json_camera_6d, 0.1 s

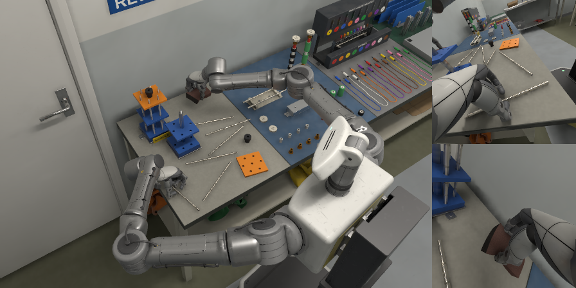R -94 -226 1824, -1 63 78, -79 -48 37, 36, tips 13 19 135, 25 73 136, 7 71 136, -11 78 132. L -150 187 1579, 21 76 62, -68 57 -47, 9, tips 17 -33 122, 18 -69 124, 7 -47 80, -11 -44 71. Base. Camera 1362, 1 -63 -78
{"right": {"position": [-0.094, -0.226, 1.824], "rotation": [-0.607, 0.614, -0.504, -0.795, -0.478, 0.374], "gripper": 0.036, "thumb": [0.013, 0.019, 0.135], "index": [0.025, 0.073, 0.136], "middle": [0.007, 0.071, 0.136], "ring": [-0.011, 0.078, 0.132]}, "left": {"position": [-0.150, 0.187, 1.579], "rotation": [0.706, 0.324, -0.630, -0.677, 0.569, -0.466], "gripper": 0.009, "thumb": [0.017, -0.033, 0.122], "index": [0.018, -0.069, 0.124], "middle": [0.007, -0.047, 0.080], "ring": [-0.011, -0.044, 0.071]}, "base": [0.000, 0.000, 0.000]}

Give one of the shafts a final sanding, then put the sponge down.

{"right": {"position": [-0.094, -0.204, 1.851], "rotation": [-0.607, 0.614, -0.505, -0.795, -0.478, 0.374], "gripper": 0.021, "thumb": [0.015, 0.028, 0.135], "index": [0.025, 0.069, 0.135], "middle": [0.007, 0.068, 0.135], "ring": [-0.012, 0.076, 0.131]}, "left": {"position": [-0.172, 0.158, 1.579], "rotation": [0.730, 0.326, -0.601, -0.658, 0.576, -0.485], "gripper": 0.010, "thumb": [0.016, -0.032, 0.122], "index": [0.018, -0.069, 0.124], "middle": [0.007, -0.047, 0.080], "ring": [-0.011, -0.044, 0.071]}, "base": [0.000, 0.000, 0.001]}
